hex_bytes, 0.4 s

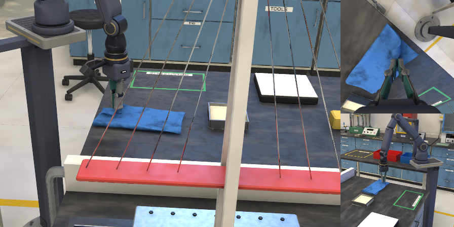R -132 605 1215, 0 100 0, -62 0 78, 4. Camera 1467, 2 46 89, 100 -3 0

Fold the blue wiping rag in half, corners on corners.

82486E8788037FF7E79F8
